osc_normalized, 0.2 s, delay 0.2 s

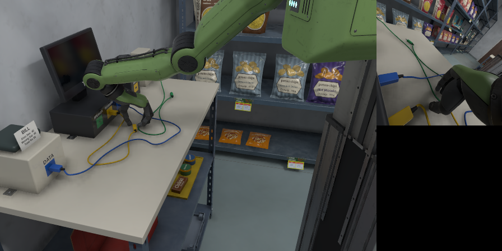R 417 -442 19, -3 -8 -100, -99 -12 4, 30, tips 20 19 125, 21 65 126, 4 65 125, -12 48 116. Base. Camera 410 525 539, -15 -86 -49, -99 17 0

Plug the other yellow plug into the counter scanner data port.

[0.031, 0.004, 0.017, 0.001, -0.019, -0.014, 0.37, 0.000, 0.000, 0.000, 0.000, 0.000, 0.000, 0.000, 0.000, 0.000, 0.000, 0.000, 0.000, 0.000, 0.000, 0.000]
